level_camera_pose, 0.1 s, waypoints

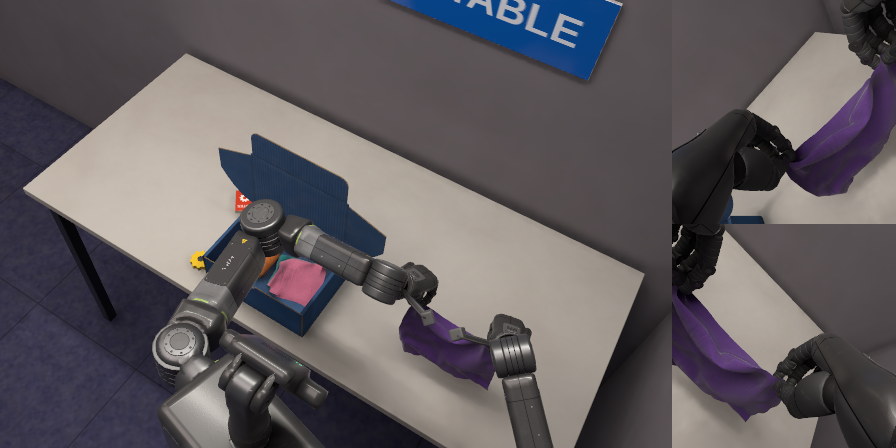R 382 1260 613, 1 100 3, 35 -3 94, 0, tips 17 50 120, 23 59 125, 4 56 124, -13 53 122, -27 55 110. L 230 1260 715, 3 100 2, -75 4 -66, 0, tips 16 -54 119, 23 -57 125, 3 -55 124, -13 -52 122, -27 -54 109. Base. Camera 2297, 3 81 59, 100 -4 0
R595815403501600503535497594000t500500500i500500500m500500500r500500500l500500500 L557815429503600502425504434000t500500500i500500500m500500500r500500500l500500500 B500500500

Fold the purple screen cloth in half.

R593811399501600503532497595000t502520489i497482493m500494497l500501500 L555811423503600502427503432000t503484491i497515494m501506497r500499500l499499500
